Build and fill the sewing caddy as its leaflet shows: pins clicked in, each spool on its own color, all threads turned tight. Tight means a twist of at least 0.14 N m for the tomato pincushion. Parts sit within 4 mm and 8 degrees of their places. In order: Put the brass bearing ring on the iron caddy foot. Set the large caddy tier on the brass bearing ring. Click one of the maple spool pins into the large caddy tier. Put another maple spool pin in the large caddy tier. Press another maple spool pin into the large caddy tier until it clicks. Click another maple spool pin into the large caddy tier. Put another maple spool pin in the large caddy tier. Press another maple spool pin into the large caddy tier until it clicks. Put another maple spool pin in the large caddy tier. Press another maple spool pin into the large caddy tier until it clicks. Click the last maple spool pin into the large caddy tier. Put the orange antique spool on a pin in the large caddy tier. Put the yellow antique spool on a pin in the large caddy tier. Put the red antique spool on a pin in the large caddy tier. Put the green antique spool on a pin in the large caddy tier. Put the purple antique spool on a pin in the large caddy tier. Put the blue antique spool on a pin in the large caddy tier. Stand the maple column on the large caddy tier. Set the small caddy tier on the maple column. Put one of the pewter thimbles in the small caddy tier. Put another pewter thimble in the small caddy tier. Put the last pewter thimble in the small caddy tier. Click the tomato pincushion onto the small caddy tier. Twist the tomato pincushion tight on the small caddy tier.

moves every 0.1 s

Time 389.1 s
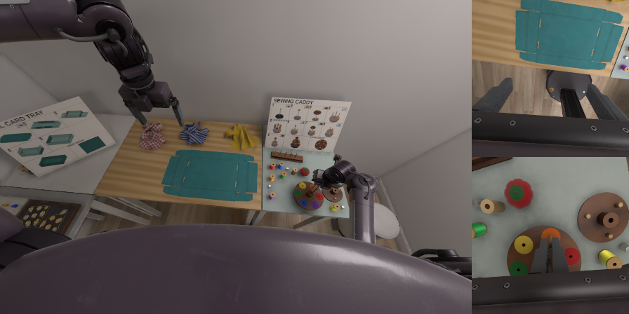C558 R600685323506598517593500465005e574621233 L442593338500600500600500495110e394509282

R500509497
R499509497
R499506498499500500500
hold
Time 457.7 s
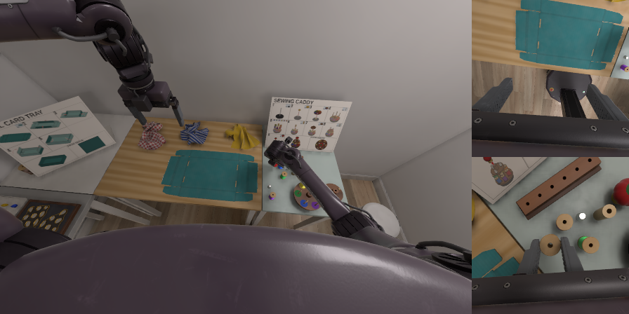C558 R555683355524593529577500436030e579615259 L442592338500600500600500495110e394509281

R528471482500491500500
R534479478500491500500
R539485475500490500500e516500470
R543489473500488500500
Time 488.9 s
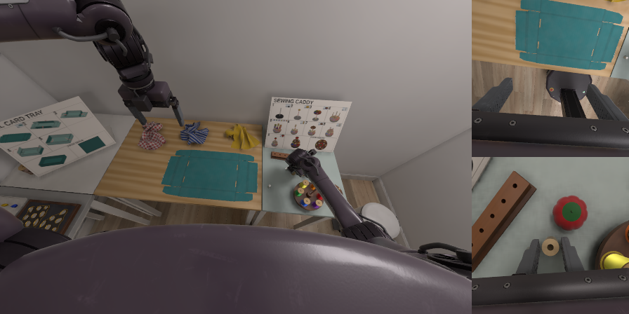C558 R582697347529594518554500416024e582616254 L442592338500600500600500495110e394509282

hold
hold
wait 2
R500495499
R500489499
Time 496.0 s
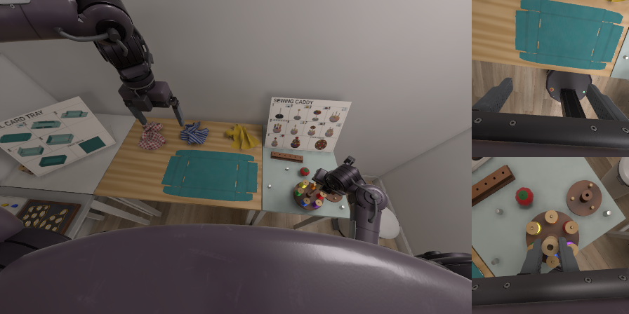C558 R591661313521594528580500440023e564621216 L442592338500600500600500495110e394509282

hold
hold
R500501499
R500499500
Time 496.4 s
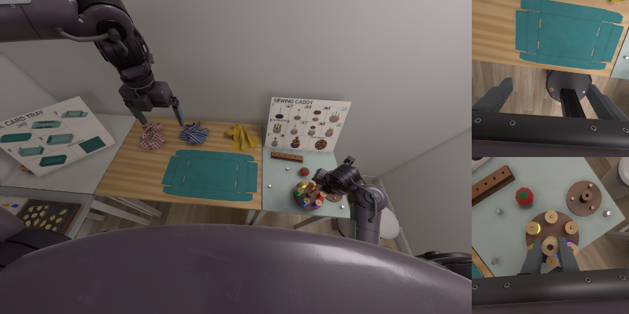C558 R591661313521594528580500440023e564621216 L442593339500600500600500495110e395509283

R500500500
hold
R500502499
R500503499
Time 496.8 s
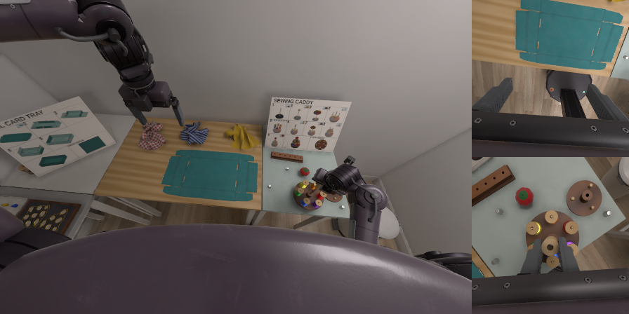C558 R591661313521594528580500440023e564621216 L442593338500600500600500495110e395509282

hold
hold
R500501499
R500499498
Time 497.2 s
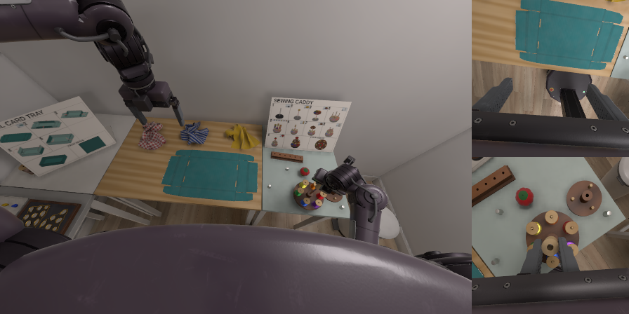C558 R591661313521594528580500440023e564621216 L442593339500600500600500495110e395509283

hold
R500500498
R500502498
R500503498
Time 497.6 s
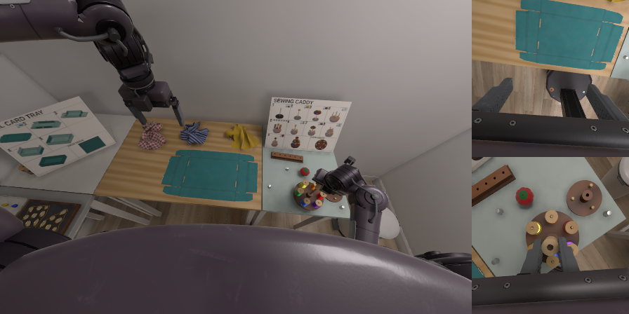C558 R591661313521594528580500440023e564621215 L442593338500600500600500495110e395509282

hold
hold
R500501499
R501500499
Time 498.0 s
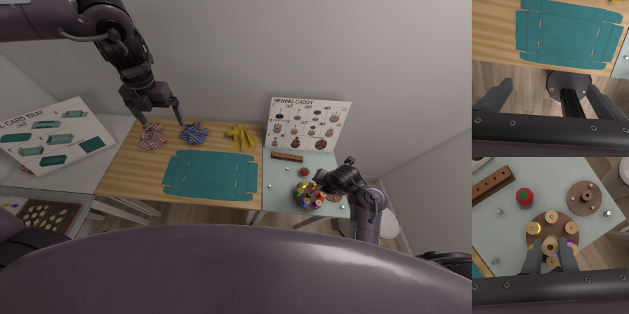C558 R591661313521594528580500440023e564621216 L442593338500600500600500495110e395509282

hold
hold
R500501499
R500502499
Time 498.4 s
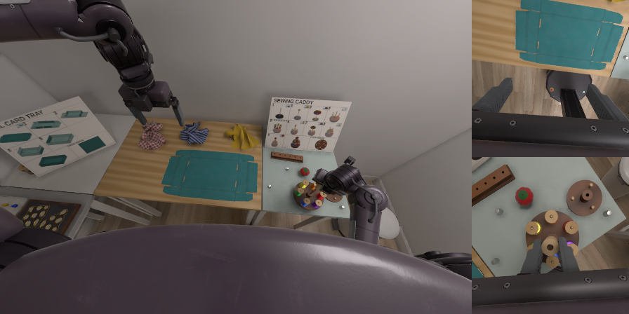C558 R591661313520594527580500440023e563621216 L442593338500600500600500495110e394509282

hold
hold
R500500499
hold
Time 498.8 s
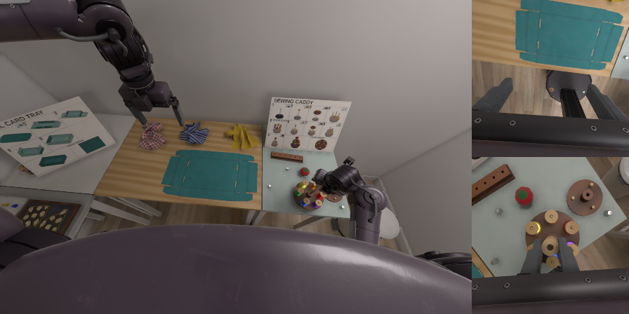C558 R591662313520594527580500440023e564621215 L442593338500600500600500495110e394509282

R500501499
R500505499
R500512499
R500519500
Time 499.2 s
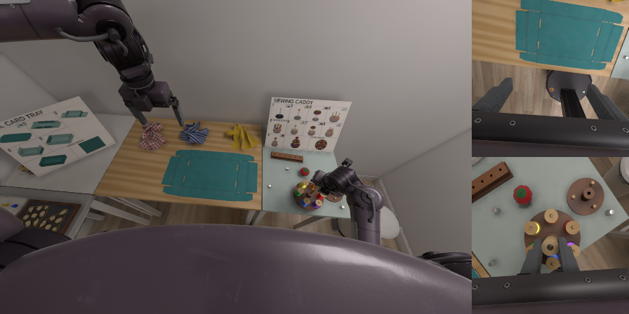C558 R591666313521594527580500440023e569620214 L442593338500600500600500495110e395509282

R500524499e539488494
R500527499
R500528499
R500524499
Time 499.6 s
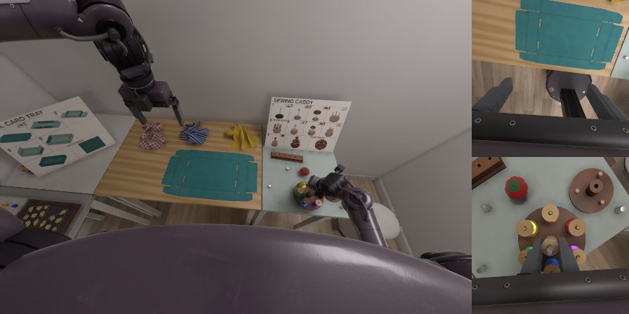C558 R591678313520594527580500440023e584614211 L442592338500600500600500495110e394509282

R500517499501500500515
R500510499
R500505499500500500500
hold
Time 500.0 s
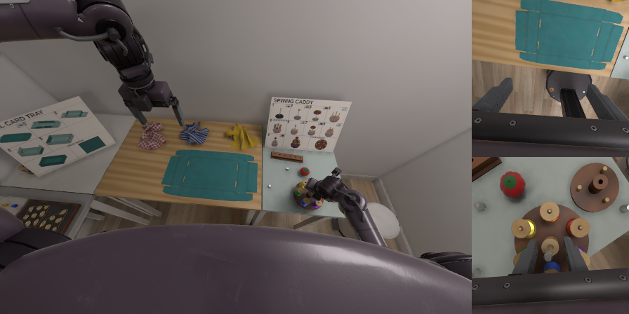C558 R592682313520594527580500440038e588612212 L442592338500600500600500495110e394509282

hold
hold
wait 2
R500496499
R500493499
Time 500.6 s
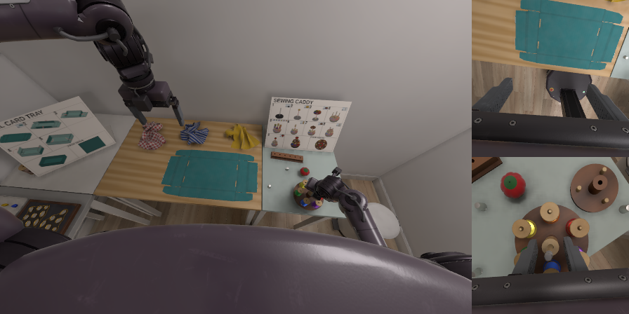C558 R592681313520594527580500440038e588612211 L442592338500600500600500495110e394509282

R499489499
R500486500500501500504
R504485505
R508488511500502500500
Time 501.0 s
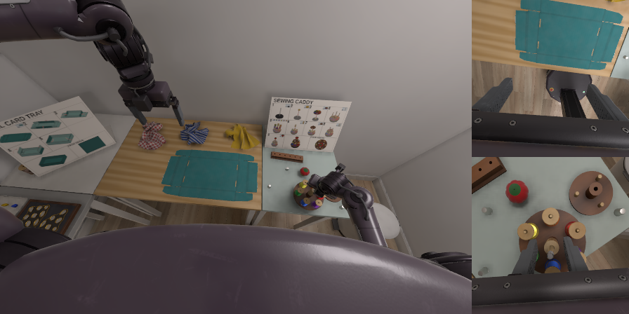C558 R593675315521594527579500439038e584615212 L442592338500600500600500495110e394509282

R516497516500504500500
R525506518500506500500
R536513512500509500500
R544516504500510500500
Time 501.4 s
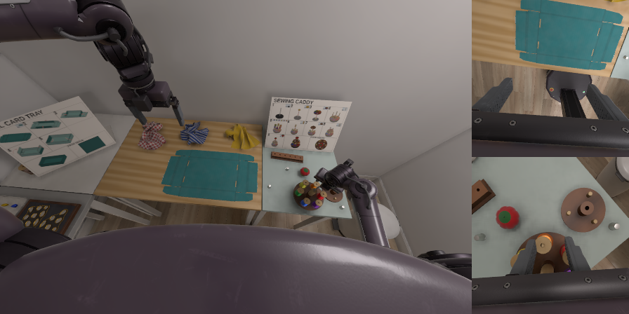C558 R606679321523594524572500431042e583617220 L442593338500600500600500495110e394509282

R545516497500510500500e514495509
R544516494501510500500
R539517493500508499500
R531517495500506499500
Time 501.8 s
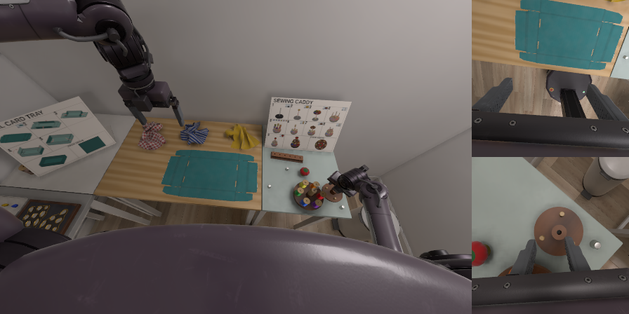C558 R624687319527594521562500422042e588615224 L442592338500600500600500495110e394509282

R520514497
R509511497500502500500
R503505498
hold
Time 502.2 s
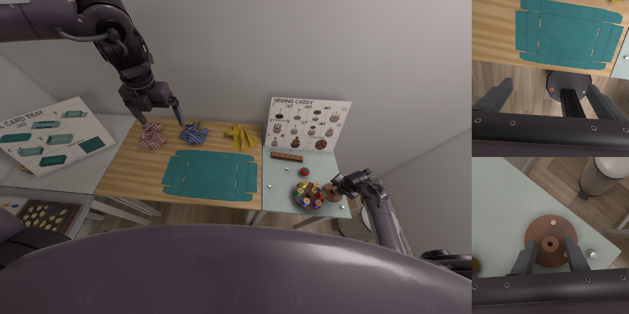C558 R628691318527594520560500420042e590614225 L442593338500600500600500495110e394509282

hold
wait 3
R499499500
R498499500
hold
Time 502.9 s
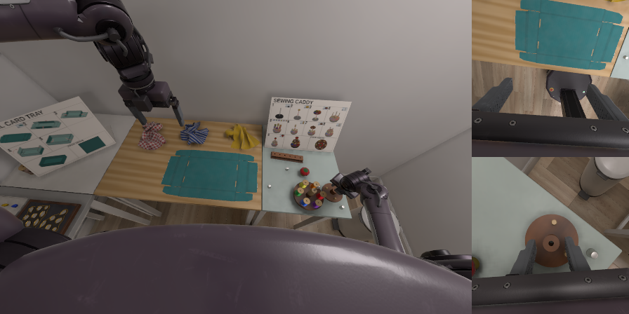C558 R628691319527594520560500420042e590614225 L442592338500600500600500495110e394509282

hold
hold
R500504499
R501508499
R501512499
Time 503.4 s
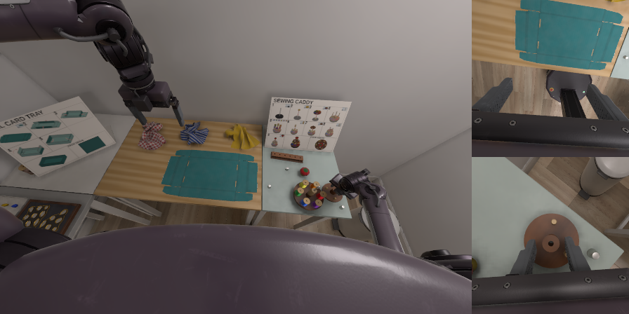C558 R628693319527594520560500420042e590614226 L442592338500600500600500495110e394509282

R500516499500499500460
R499512499500500500460
R499506499501500500460
R499502499501500500500
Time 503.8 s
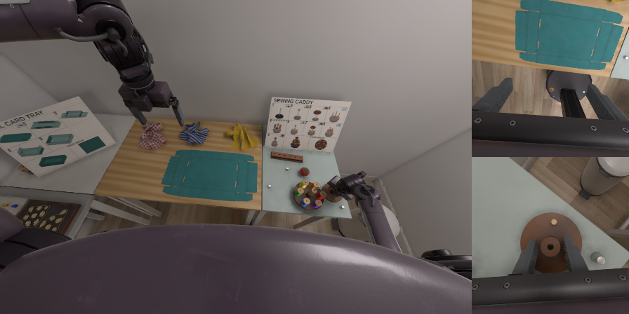C558 R628699319527594521560500420031e591614227 L442593338500600500600500495110e394509282

R499499498500500500469
R499499499
hold
hold
R500499499
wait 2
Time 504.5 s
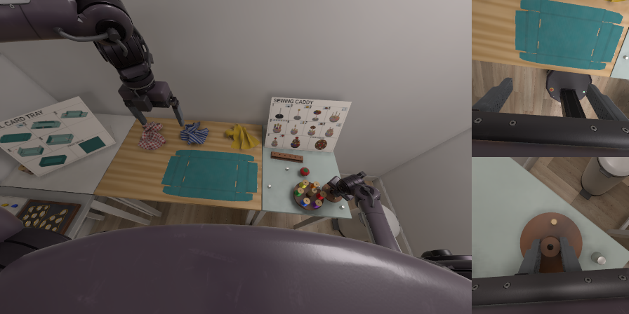C558 R628699319527594521560500420027e591614227 L442592338500600500600500495110e394509282

hold
R500494499
R500488499
R499478499
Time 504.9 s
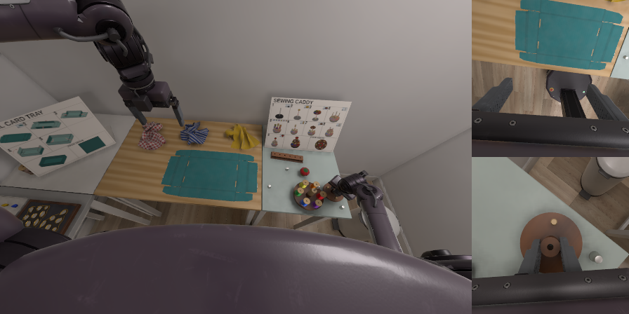C558 R628695319527594521560500420027e591614226 L442592338500600500600500495110e394509282

R499468499500501500500
R499459500
R498454500500502500500
R496453499
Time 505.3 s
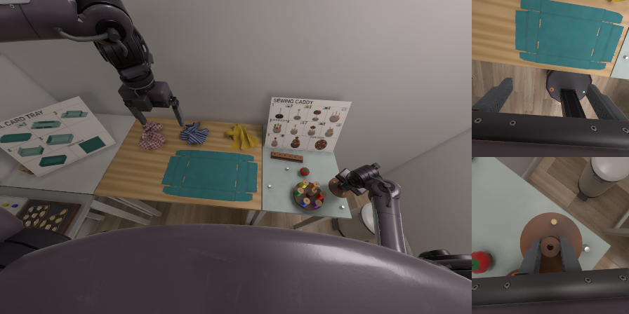C558 R627677319528594520559500419027e586616225 L442592338500600500600500495110e394509282

R491455498500502500500
R483461497500502500500
R476467496499502500500
R469474494499502500500
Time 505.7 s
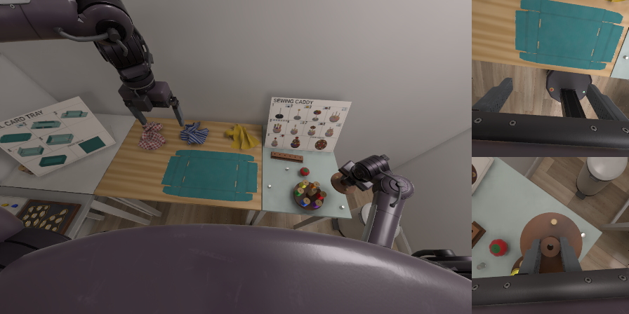C558 R620661317528594519556500417027e573622229 L442593338500600500600500495110e394509282

R462480493500502500500
R457486492500502500500e478503494
R455490492500502500500e484502491
R458495492500502500500
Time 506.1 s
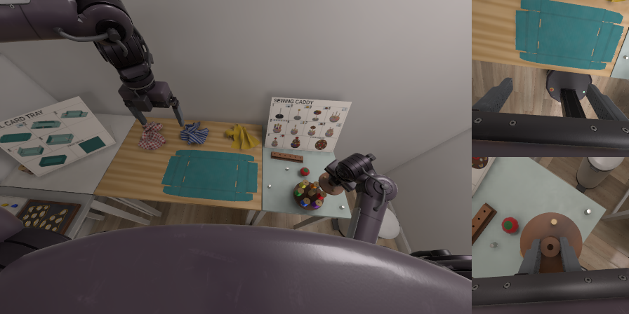C558 R601655314529594518554500416027e562623226 L442593338500600500600500495110e394509282

R464499493
R477503496
R488506498
hold
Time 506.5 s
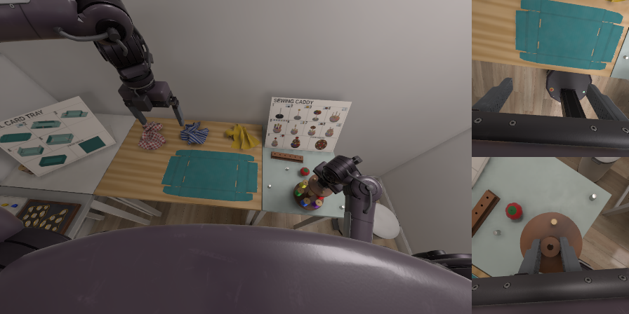C558 R592657313529594518553500415027e564622221 L442592338500600500600500495110e395509282

R499501499
hold
hold
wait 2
R501499498
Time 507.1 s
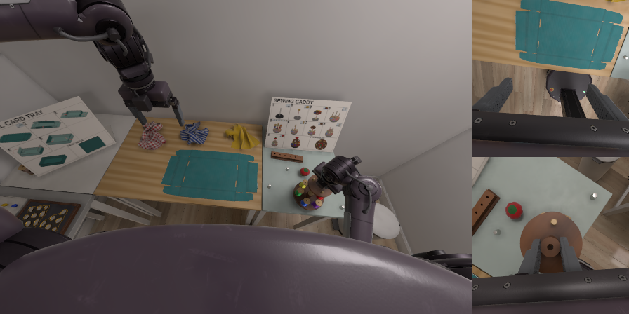C558 R592657313529594518553500415027e564622221 L442592338500600500600500495110e394509282

R502499498
hold
hold
hold
R500502499500501500500
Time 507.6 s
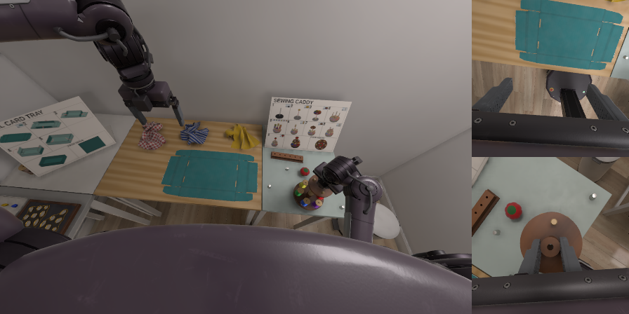C558 R592657313529594518553500415027e564622221 L442592338500600500600500495110e394509282

R499505500
R499506499
R500506499
R501506499
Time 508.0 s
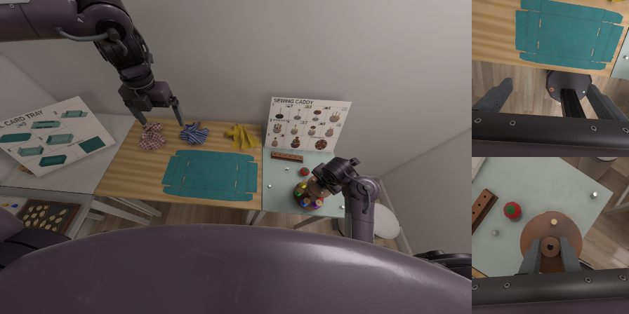C558 R592660313529594518552500415027e567622220 L442592338500600500600500495110e394509282

R500507499
R500507499
R500506498
R500503499
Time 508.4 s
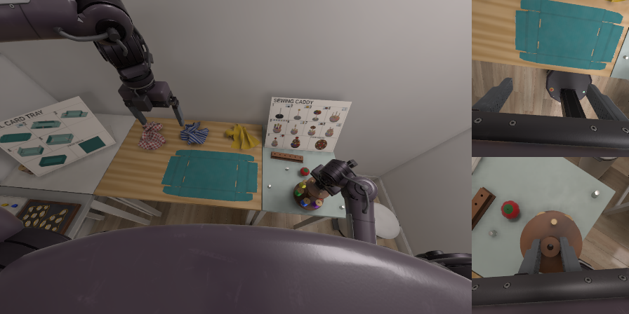C558 R592663313529594518552500415027e571620218 L442592338500600500600500495110e394509282

hold
R500499499
hold
R500500499
R500506499
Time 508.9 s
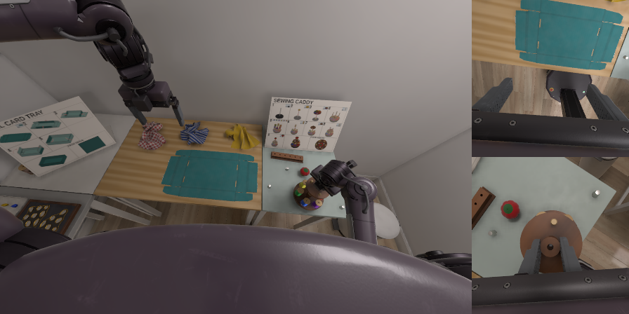C558 R592663313529594518552500415027e572620218 L442592338500600500600500495110e394509282

R500513499
R500517499
R500517499501500500515
R500512499
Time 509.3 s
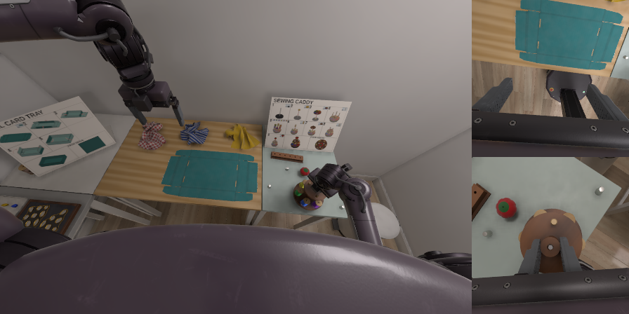C558 R592670313530594518552500415027e581617217 L442592338500600500600500495110e394509282

R500506499
hold
hold
hold
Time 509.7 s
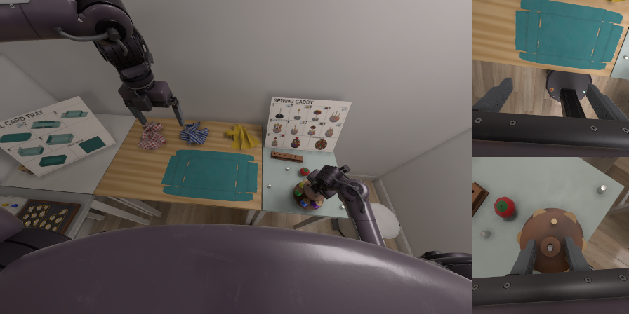C558 R592672313529594518552500415042e584616217 L442592338500600500600500495110e394509282

hold
hold
hold
R500491499
R501483499500500500489
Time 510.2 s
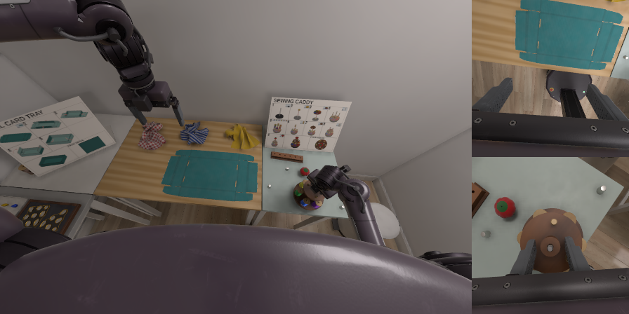C558 R592670313529594518552500415042e582617217 L442592338500600500600500495110e394509282

R505481502
R512486505
R523498506500501500500
R532511505500502500500e514497512
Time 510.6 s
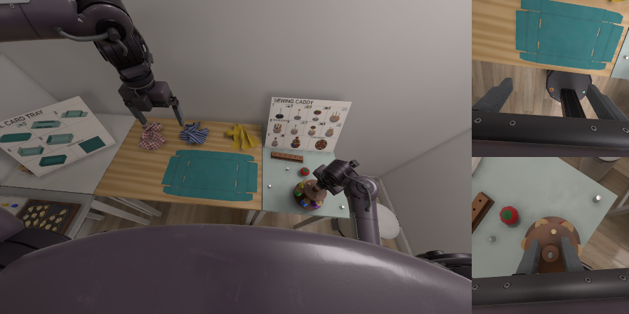C558 R598666315529594518552500415031e576620220 L442592338500600500600500495110e395509282

R538518497500502500500e526492503
R540521488500502500500e528487492
R539522480500502500500e526485486
R536522477500502500500
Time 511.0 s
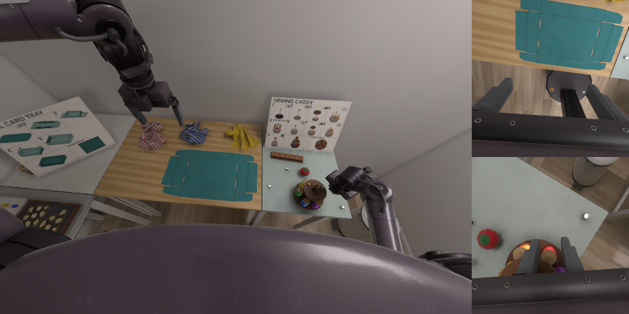C558 R614675311530594517549500413031e586615217 L442592338500600500600500495110e394509282

R535523476500502500500
R534523477501502500500
R530523480
R524521484500501500500
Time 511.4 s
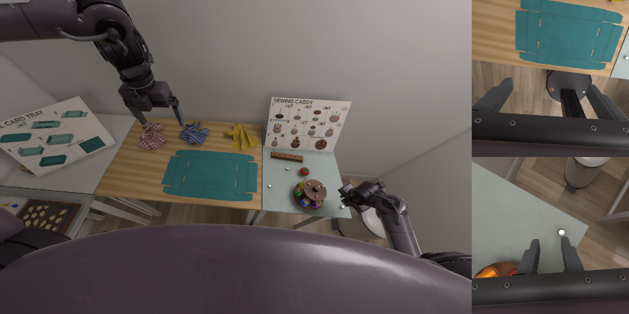C558 R629685302530594517547501412031e593609211 L442592338500600500600500495110e394509282

R514516490
R506511495
R502505497500500499500
hold
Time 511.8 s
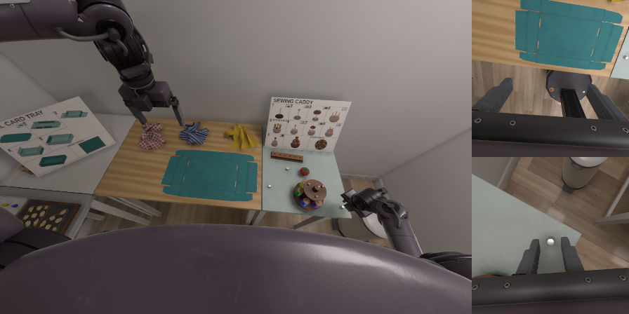C558 R634691299530594516546500411031e595608211 L442592338500600500600500495110e394509282

hold
hold
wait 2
R498499500
hold
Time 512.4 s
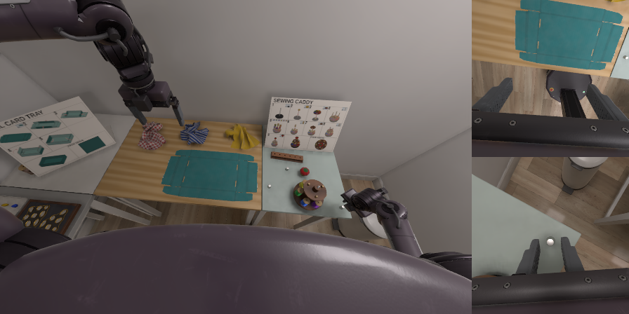C558 R633691299530594516546500411031e595608211 L442592338500600500600500495110e394509282

R498499500
hold
hold
hold
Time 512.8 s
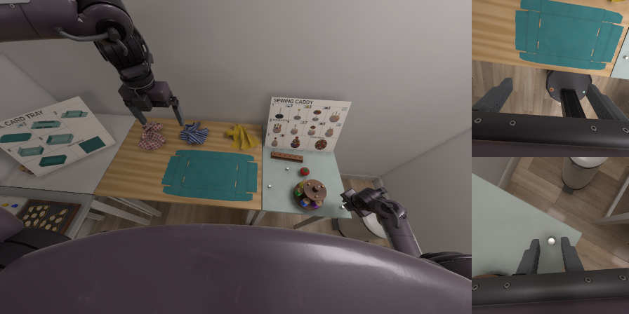C558 R633691299530594516546500411031e595608211 L442592338500600500600500495110e394509282

R500506499
R500514499
R500521499
R500524498500500500469
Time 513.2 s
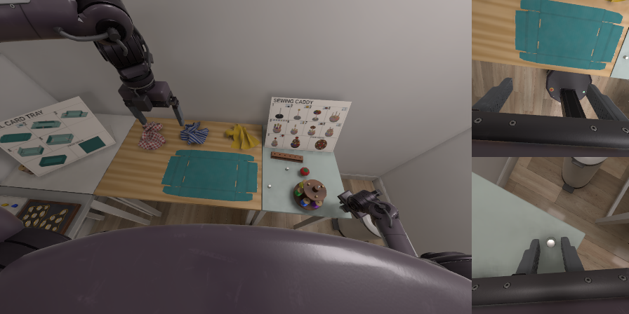C558 R633699299530594516546500411031e595608212 L442592338500600500600500495110e394509282

R500518499
R500509500
R499503499
Re503498502
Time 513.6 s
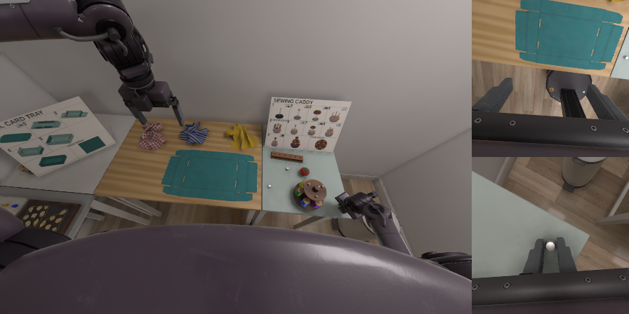C558 R633703299530594516546500411017e595609214 L442592338500600500600500495110e394509282

hold
R500499499
hold
hold
R500494499
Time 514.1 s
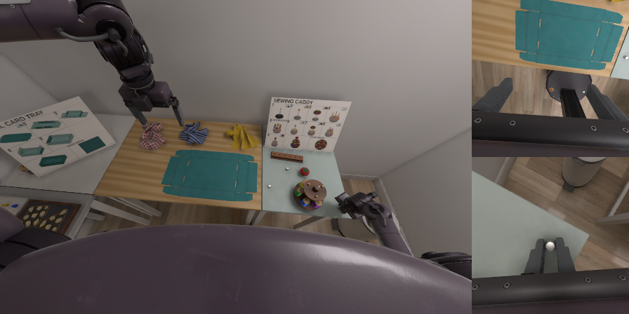C558 R633703299530594516546500411016e596608214 L442593338500600500600500495110e394509282

R498489500
R492480503
R484471506
R476464511500499500500
